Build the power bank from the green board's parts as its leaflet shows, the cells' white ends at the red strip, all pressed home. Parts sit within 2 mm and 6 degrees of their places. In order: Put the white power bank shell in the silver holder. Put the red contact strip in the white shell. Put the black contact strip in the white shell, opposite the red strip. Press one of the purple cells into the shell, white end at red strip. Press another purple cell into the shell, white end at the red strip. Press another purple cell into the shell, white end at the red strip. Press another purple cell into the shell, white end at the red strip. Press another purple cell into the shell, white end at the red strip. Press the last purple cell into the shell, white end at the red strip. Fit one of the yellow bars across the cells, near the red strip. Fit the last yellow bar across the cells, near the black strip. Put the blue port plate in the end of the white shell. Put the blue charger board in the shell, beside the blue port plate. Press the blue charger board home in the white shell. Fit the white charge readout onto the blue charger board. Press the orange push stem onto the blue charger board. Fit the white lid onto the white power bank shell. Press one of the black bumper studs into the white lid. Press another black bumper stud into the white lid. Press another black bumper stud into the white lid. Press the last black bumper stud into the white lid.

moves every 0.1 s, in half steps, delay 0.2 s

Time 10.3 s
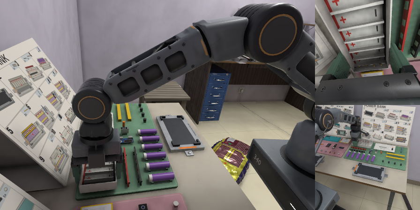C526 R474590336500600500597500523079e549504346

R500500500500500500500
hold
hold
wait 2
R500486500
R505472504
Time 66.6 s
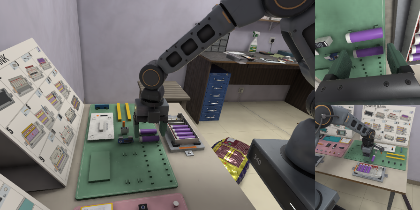C526 R502590380500600500597500523074e565486367

R500504500
hold
hold
R500500500500500500460
R500500500500500500460
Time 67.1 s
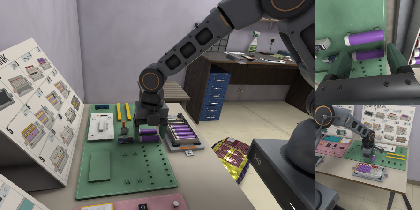C526 R502591380500600500597500523074e564486367

R500500500500500500460
R500500500500500500460
R500500500500500500490
R500500500500500500490
R500500500500500500490
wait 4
R500486500
R503472503
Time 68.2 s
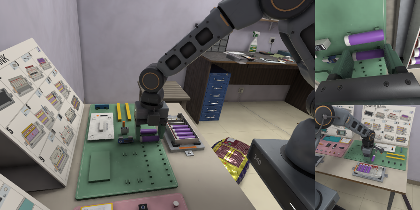C526 R502591380500600500597500523064e564486367

R516460515
R530454530
R550460546
R563474559
R571486565
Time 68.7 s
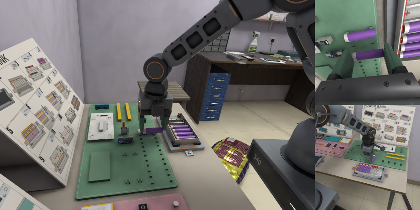C526 R509581387500600500597500523064e573479368

R569496564
R556508551
R541514538
R522516520
R508514506
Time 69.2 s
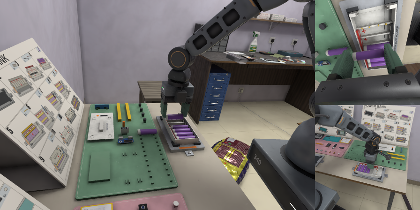C526 R524581401500600500597500523064e582475373

hold
hold
hold
hold
hold
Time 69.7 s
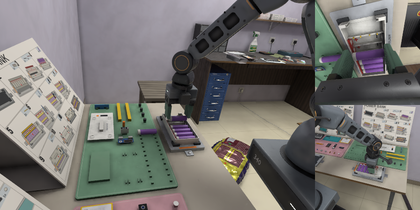C526 R526583403500600500597500523064e581476374

R500506500
R500512500
R500516500
R500516500
R500514500
R500508500499500502510
R500504500499500502505
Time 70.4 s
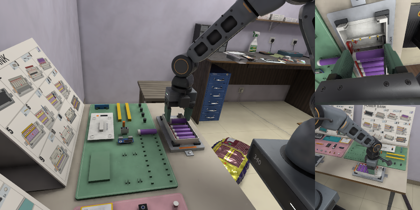C526 R526587403500600500597500523064e579477375

hold
hold
hold
hold
hold
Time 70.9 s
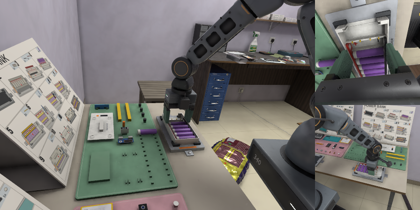C526 R526587403499600499597501523069e579477375

hold
R500500500500500500477
hold
hold
hold
hold
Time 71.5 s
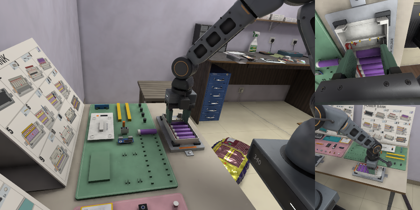C526 R526587403499600499597501523046e579478375

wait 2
R500502500
R500506500
R500510500
R500512500
R501514498
R501516498
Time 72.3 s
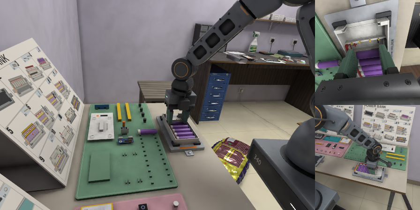C526 R526588403500600499597500523046e578478376

R501516498500500500500
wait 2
R501504498
R498488499
R484470492
R464460484502500501528
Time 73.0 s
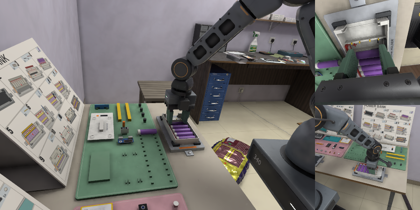C526 R526587403500600499597500523046e579478375

R445474473
R428490468
R421504464
R424512464
R439520471
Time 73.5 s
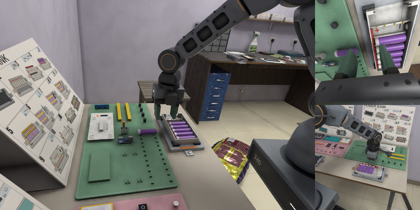C526 R510582395500600500597500522056e573480372

R455524479
R476522488
R493516497
hold
hold
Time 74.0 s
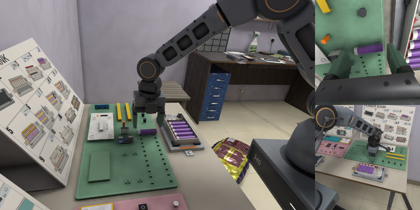C526 R499587390500600500597500523074e565487371

hold
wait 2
R500504500
R500510500
R500514500
R500514500
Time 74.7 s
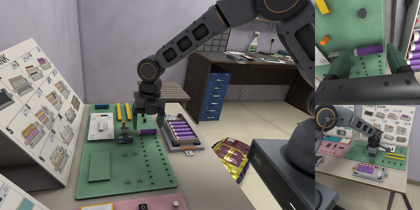C526 R500588390499600500597501522074e564487371

R500512500
R500508500
hold
hold
R500500500500500500460
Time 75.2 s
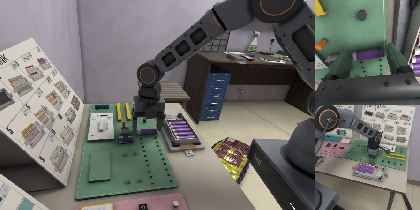C526 R499591390499600500597501523074e563488371

R500500500500500500460
R500500500500500500460
R500500500500500500460
R500500500500500500490
R500500500500500500490
